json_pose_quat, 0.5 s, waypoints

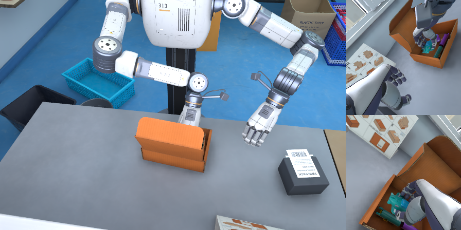R 513 115 844, -1 -1 -100, 99 -14 -1, 41, tips 14 19 124, 21 76 126, 3 74 125, -13 69 122, -28 71 110. L 504 327 894, 0 0 -100, -80 61 0, 37, tips 15 -21 124, 21 -73 125, 4 -73 125, -13 -73 122, -27 -76 109. Base. Camera 1093 137 1608, -67 -11 -74, -14 99 -1
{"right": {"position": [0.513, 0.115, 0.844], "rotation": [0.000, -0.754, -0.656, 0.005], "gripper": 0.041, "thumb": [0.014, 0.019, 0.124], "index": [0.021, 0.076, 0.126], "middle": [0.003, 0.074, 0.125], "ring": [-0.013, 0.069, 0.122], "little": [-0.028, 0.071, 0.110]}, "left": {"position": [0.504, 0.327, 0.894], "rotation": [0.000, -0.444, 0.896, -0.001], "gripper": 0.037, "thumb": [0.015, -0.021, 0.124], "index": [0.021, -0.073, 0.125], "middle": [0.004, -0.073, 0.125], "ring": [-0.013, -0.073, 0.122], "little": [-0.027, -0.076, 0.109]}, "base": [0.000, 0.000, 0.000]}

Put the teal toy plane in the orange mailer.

{"right": {"position": [0.532, 0.111, 0.791], "rotation": [0.000, -0.751, -0.660, -0.001], "gripper": 0.026, "thumb": [0.016, 0.033, 0.122], "index": [0.020, 0.066, 0.124], "middle": [0.004, 0.071, 0.125], "ring": [-0.013, 0.070, 0.122]}, "left": {"position": [0.504, 0.328, 0.895], "rotation": [0.001, -0.444, 0.896, -0.001], "gripper": 0.036, "thumb": [0.015, -0.022, 0.124], "ring": [-0.012, -0.073, 0.122], "little": [-0.027, -0.075, 0.109]}}
